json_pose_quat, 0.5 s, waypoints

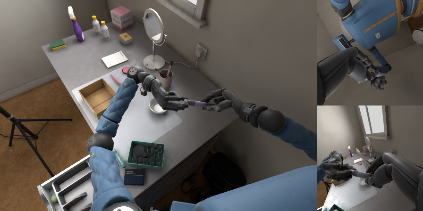R 530 48 291, 1 80 -61, 99 9 13, 7, tips 16 34 124, 25 59 125, 6 56 125, -13 42 57. L 523 129 297, 11 -98 -15, 98 13 -16, 10, tips 17 -31 124, 24 -58 125, 6 -58 124, -13 -42 57. Camera 107 182 847, 57 6 -82, 14 -99 2
{"right": {"position": [0.530, 0.048, 0.291], "rotation": [0.285, -0.582, -0.682, -0.340], "gripper": 0.007, "thumb": [0.016, 0.034, 0.124], "index": [0.025, 0.059, 0.125], "middle": [0.006, 0.056, 0.125], "ring": [-0.013, 0.042, 0.057]}, "left": {"position": [0.523, 0.129, 0.297], "rotation": [0.450, 0.457, 0.603, -0.475], "gripper": 0.010, "thumb": [0.017, -0.031, 0.124], "index": [0.024, -0.058, 0.125], "middle": [0.006, -0.058, 0.124], "ring": [-0.013, -0.042, 0.057]}}

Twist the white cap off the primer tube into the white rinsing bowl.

{"right": {"position": [0.529, 0.048, 0.292], "rotation": [0.285, -0.581, -0.682, -0.340], "gripper": 0.000, "thumb": [0.016, 0.041, 0.122], "index": [0.025, 0.055, 0.124], "middle": [0.006, 0.052, 0.123], "ring": [-0.013, 0.042, 0.059]}, "left": {"position": [0.522, 0.129, 0.296], "rotation": [0.150, 0.089, 0.751, -0.637], "gripper": 0.000, "thumb": [0.018, -0.038, 0.123], "index": [0.024, -0.053, 0.124], "middle": [0.006, -0.057, 0.124], "ring": [-0.013, -0.042, 0.058]}}
